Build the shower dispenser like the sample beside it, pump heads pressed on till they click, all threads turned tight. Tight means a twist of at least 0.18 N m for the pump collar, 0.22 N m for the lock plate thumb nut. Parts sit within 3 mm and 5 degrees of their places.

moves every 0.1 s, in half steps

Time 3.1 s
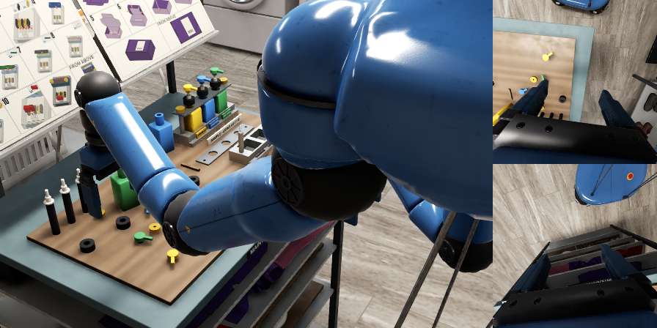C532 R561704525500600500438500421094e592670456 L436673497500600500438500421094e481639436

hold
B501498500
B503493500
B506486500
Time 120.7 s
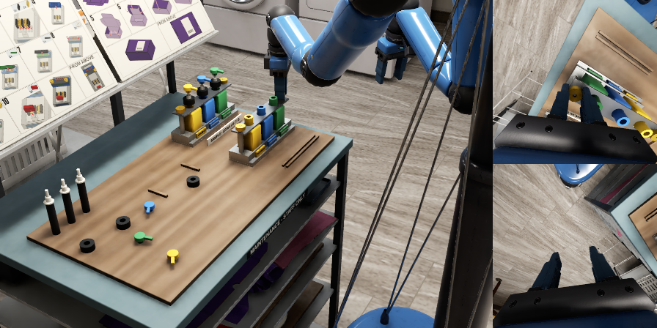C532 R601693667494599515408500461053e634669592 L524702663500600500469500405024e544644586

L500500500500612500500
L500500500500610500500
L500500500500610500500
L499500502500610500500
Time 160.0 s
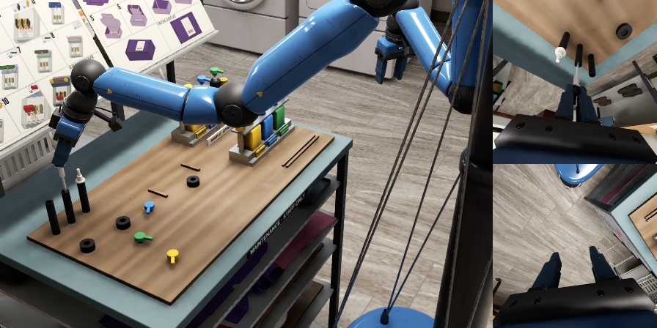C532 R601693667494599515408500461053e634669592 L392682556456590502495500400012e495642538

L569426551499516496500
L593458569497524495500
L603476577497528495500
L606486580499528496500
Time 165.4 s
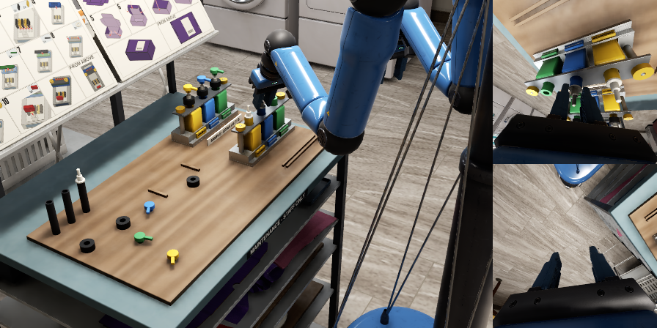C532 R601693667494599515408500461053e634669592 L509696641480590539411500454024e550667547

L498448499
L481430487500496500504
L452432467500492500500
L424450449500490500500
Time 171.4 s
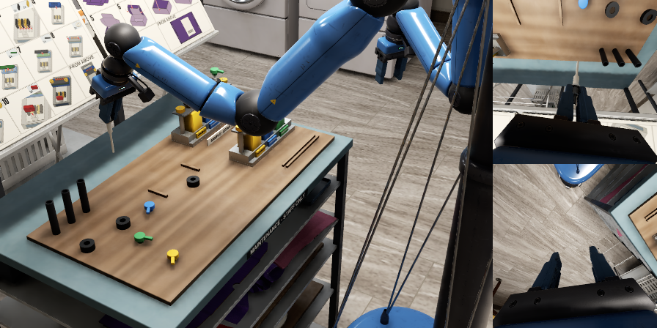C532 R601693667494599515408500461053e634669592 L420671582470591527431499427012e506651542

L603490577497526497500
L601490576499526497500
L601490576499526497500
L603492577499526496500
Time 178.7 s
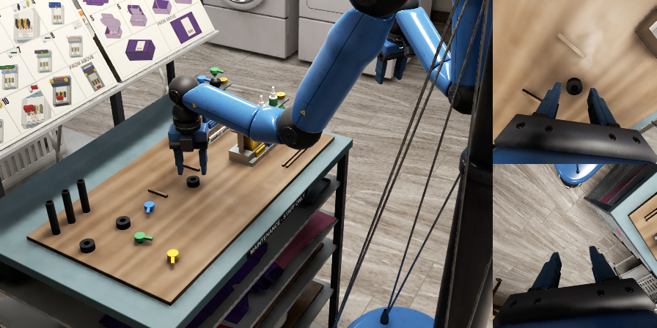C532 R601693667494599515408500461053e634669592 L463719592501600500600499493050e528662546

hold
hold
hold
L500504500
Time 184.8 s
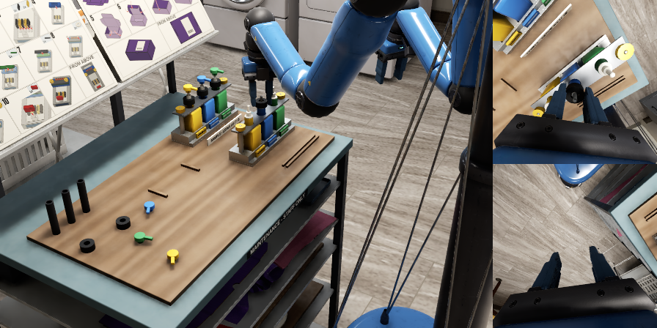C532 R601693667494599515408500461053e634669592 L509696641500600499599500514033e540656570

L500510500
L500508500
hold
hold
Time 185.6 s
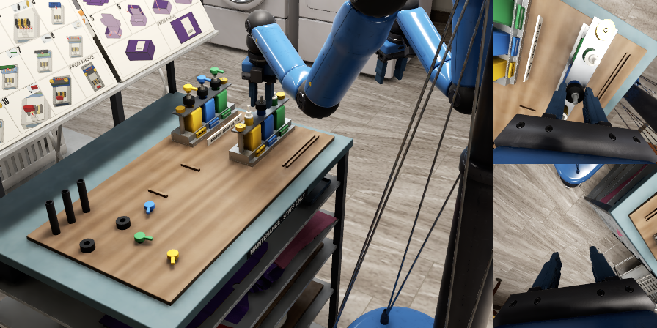C532 R601693667494599515408500461053e634669592 L509698641499600499591500458033e540656569

L501502498501618498500
L503502499500618500500
L503502499500618500500
L501502498499618497500
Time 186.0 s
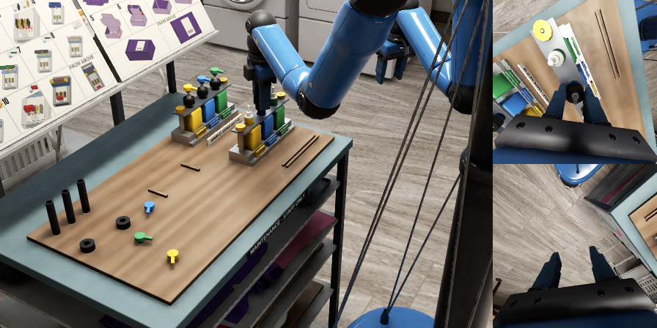C532 R601693667494599515408500461053e634669592 L509698641499600500525500403033e540656569

L501502498499618497500
L501502498498618499500
L501502498500618500500
L501502498501616498500
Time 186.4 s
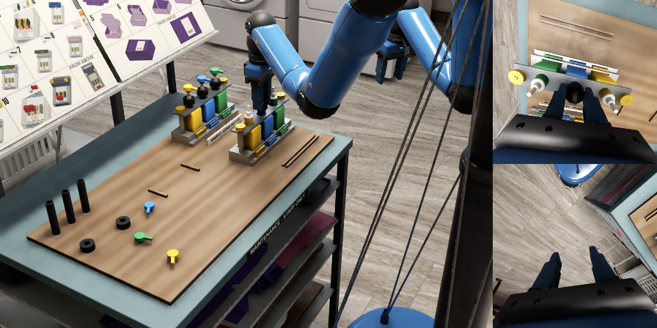C532 R601693667494599515408500461053e634669592 L509698640500600500441500419033e540656569

L501502498498616499500
L500502500498618499500
L500502500498618499500
L499502497500616500500
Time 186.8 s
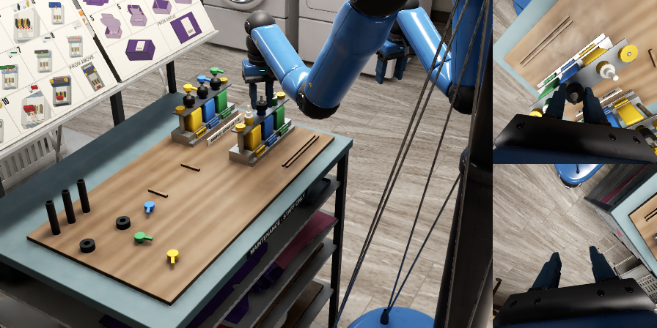C532 R601693667494599515408500461053e634669592 L509698640500600500400500494033e540656569

L499500497500616500500
L500500500498618499500
L500500500498618499500
L500500500500616500500
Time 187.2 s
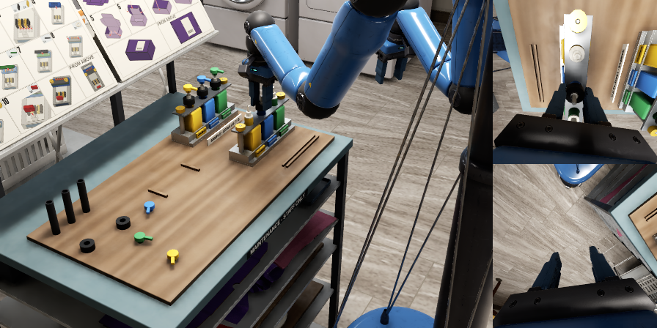C532 R601693667494599515408500461053e634669592 L509698640500600500432500574033e540656569

L500500500500616500500
L500500500500616500500
L500500500500616500500
L500500500500616500500
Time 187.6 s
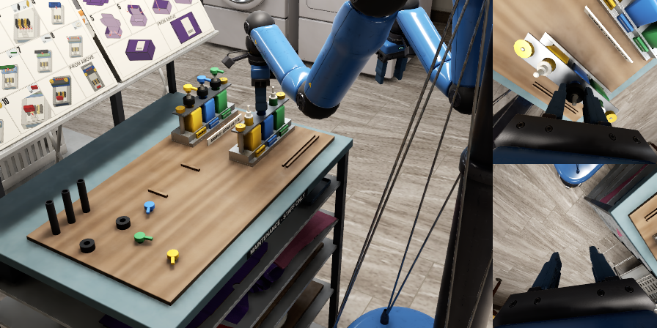C532 R601693667494599515408500461053e634669592 L509698640500600500513500599033e540656569

L500500500500618500500
L502500501500610500510
L502500501500570500505
L500500500500530500500
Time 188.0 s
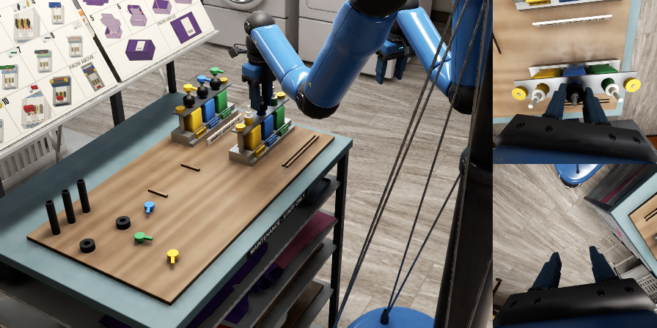C532 R601693667494599515408500461053e634669592 L509698641500600500576500564037e540656569

hold
hold
hold
hold
hold
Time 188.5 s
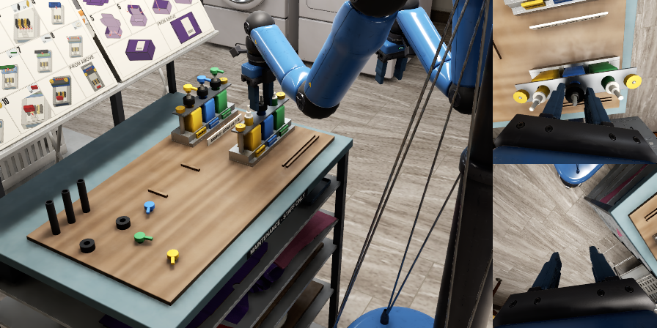C532 R601693667494599515408500461053e634669592 L509698641500600500579500562038e540656569

L500500500500452500500
L500500500500402500500
L501498498500384500500
L503498499500384500500
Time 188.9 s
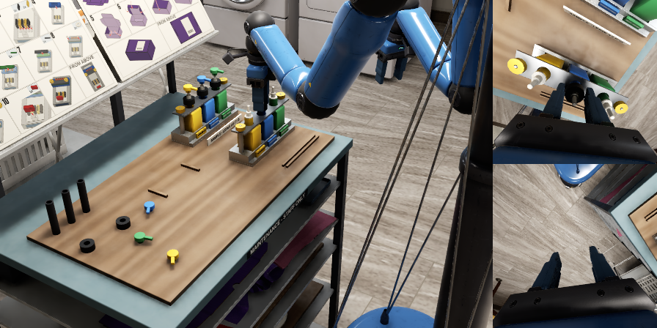C532 R601693667494599515408500461053e634669592 L509698641500600500521500598038e540656569

L503500499500384500500
L500500500498384499500
L500500500498384499500
L500498500500384500500
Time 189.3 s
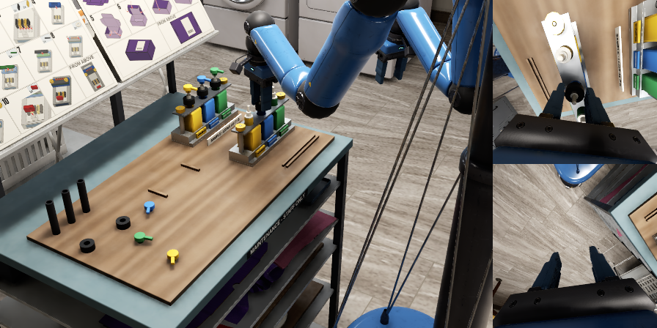C532 R601693667494599515408500461053e634669592 L509698641500600500438501579038e540656569

L501498498499384502500
L501500498499384502500
L500500500500384500500
L500500500500384500500
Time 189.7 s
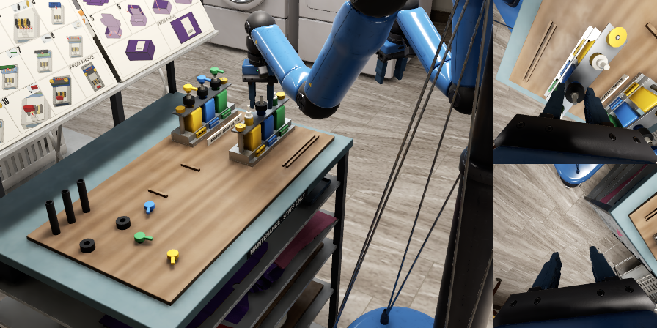C532 R601693667494599515408500461053e634669592 L509698640500600500400500503038e540656569

L500498500500384500500
L500498500500384500500
L500500500500384500500
L500500500500382500500
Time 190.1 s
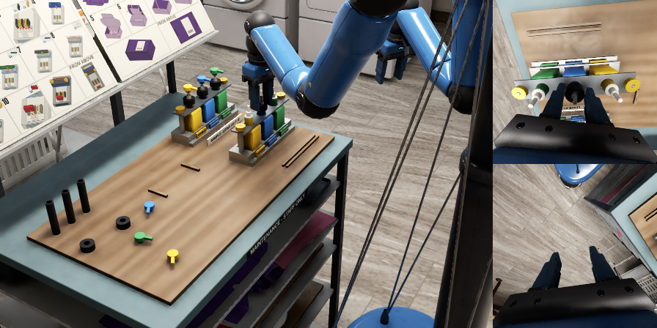C532 R601693667494599515408500461053e634669592 L509698640500600499434500424038e540656569

L500500500500384500500
L500498500500384500500
L500498500500384500500
L500500500500384500500
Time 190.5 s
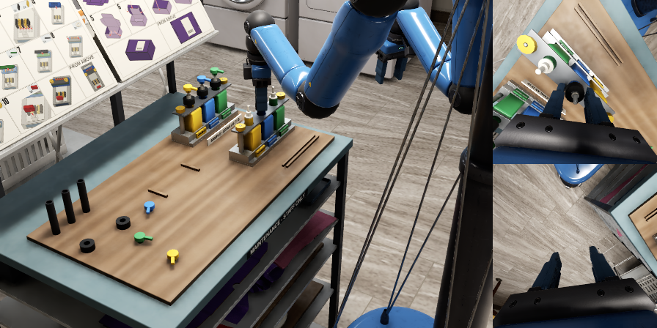C532 R601693667494599515408500461053e634669592 L509698641500600500505500400038e540656569

L501500498499382502500
L501500498499384502500
L500498500500384500500
L500498500500384500500
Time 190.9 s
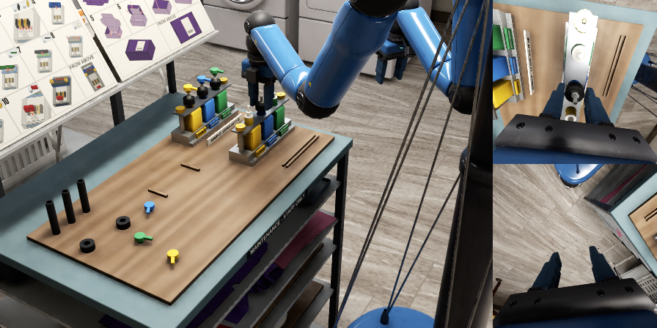C532 R601693667494599515408500461053e634669592 L509698640500600499587500450038e540656569

L500500500500384500500
L500500500500392500487
L500500500500430500500
L500498500499470502500
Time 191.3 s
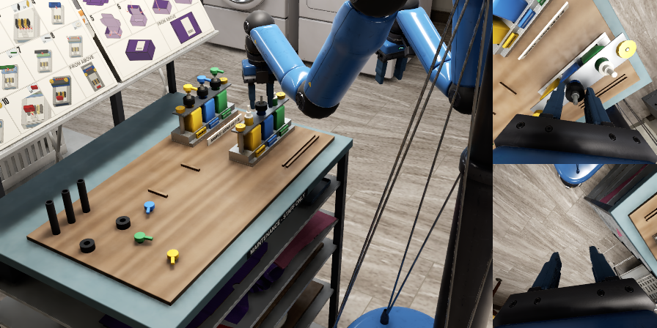C532 R601693667494599515408500461053e634669592 L509698640500600499599500512034e540656569

hold
hold
hold
hold
L500500500501548498500
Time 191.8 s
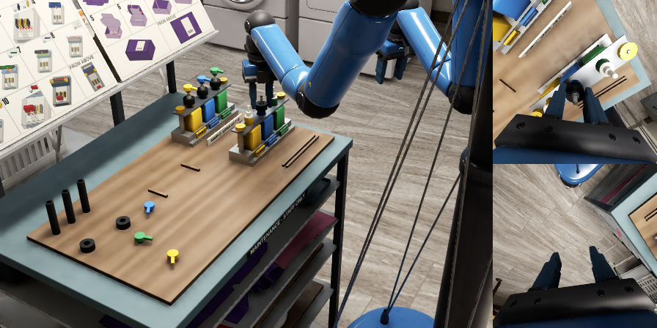C532 R601693667494599515408500461053e634669592 L509698640500600499600500509033e540656569

L500500500501598498500
L502500501500616500500
L503500499500616500500
L501500498501616498500
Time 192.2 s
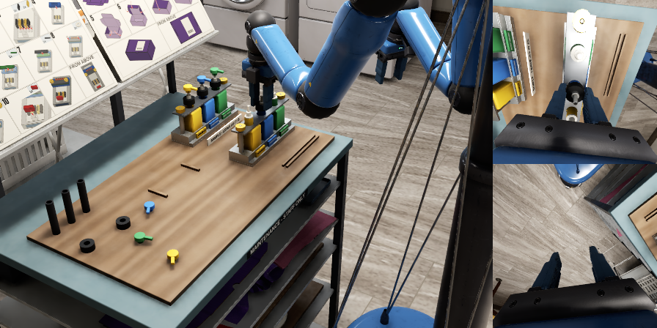C532 R601693667494599515408500461053e634669592 L509698640499600499572500430033e540656569

L500500500501616498500
L500500500501616498500
L503500499500618500500
L503500499500616500500
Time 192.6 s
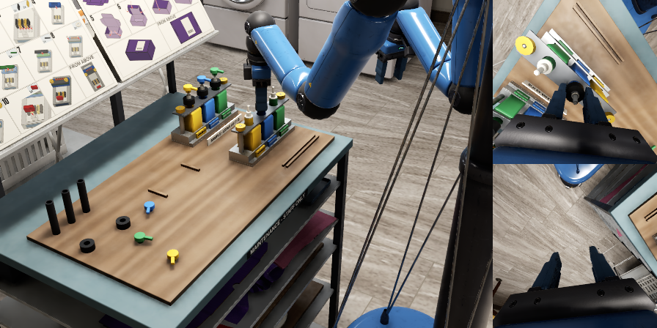C532 R601693667494599515408500461053e634669592 L509698640499600500492500400033e540656569

L500500500498616499500
L500500500498616499500
L501500498500616500500
L501500498500618500500
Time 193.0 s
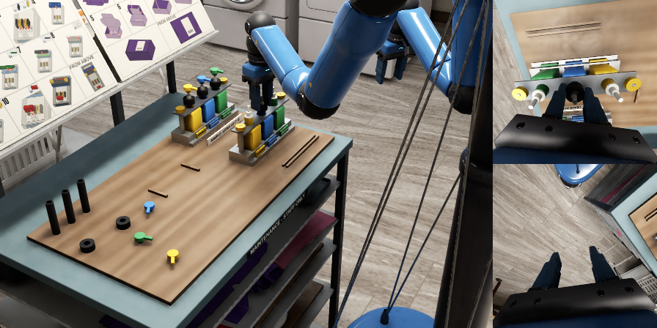C532 R601693667494599515408500461053e634669592 L509698640500600500418500443033e540656569

L500500500498618499500
L500500500498616499500
L500500500500616500500
L501500498500616500500
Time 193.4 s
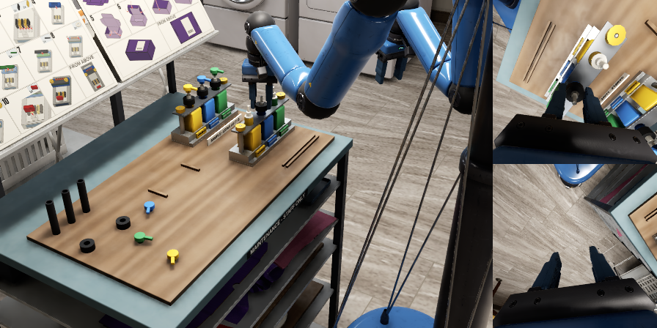C532 R601693667494599515408500461053e634669592 L509698641500600500404500527033e540656569

L501500498500616500500
L500500500500616500500
L500500500498618499500
L500500500500618500500
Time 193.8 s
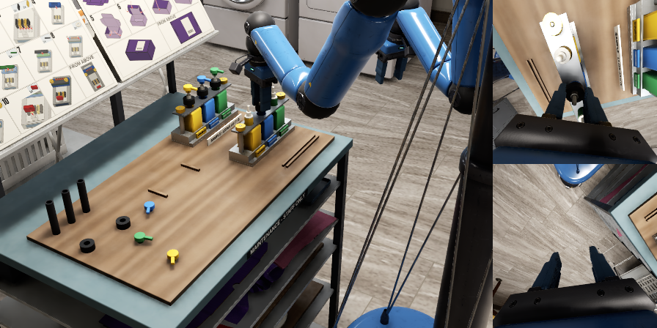C532 R601693667494599515408500461053e634669592 L509698641500600500460500592033e540656569

L501500498500616500500
L501500498500616500500
L500500500500616500500
L500500500500616500500
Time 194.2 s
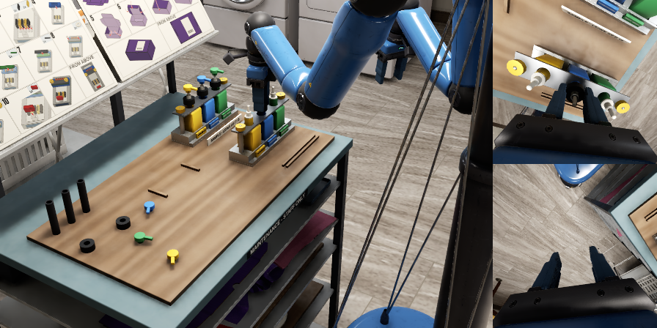C532 R601693667494599515408500461053e634669592 L509699640500600500545500590033e540656569

L500500500500610500510
L500500500500572500505
L500498500500530500500
hold
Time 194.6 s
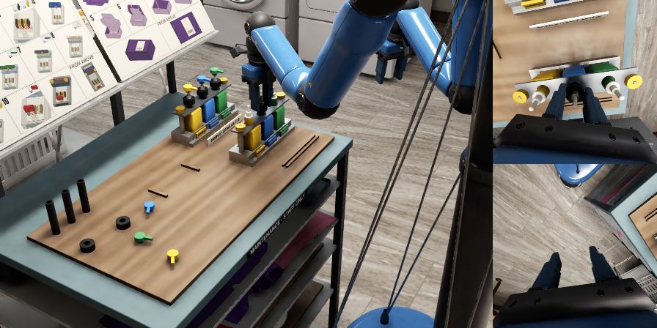C532 R601693667494599515408500461053e634669592 L509699640500600500579500562035e540656569

hold
hold
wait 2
L500500500500452500500
L500500500500402500500
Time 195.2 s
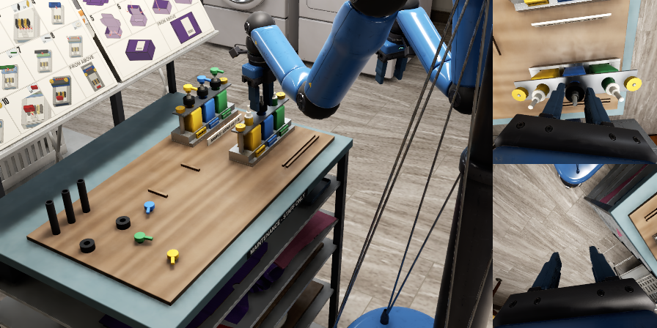C532 R601693667494599515408500461053e634669592 L509698641500600500569500572038e540656569

L501500498500386500500
L501500498500384500500
L500500500500384500500
L500500500500384500500
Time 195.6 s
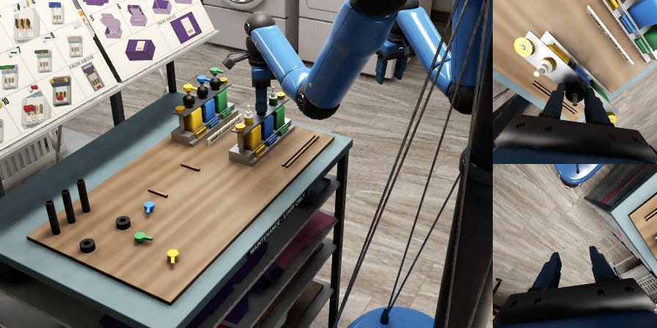C532 R601693667494599515408500461053e634669592 L509699640500600500499500600038e540656569

L500500500500384500500
L500500500500384500500
L502498501500384500500
L502498501500384500500
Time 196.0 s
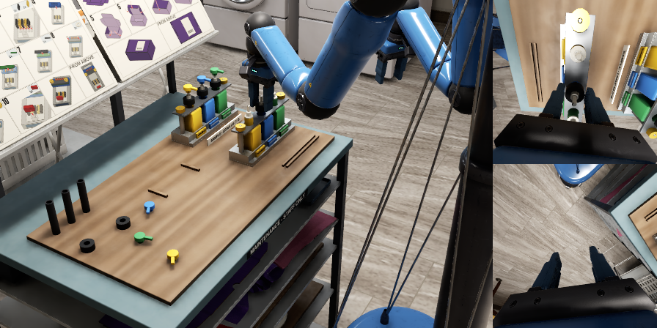C532 R601693667494599515408500461053e634669592 L509699640500600500416500555038e540656569

L500500500500384500500
L500500500500382500500
L500500500500382500500
L500498500500384500500
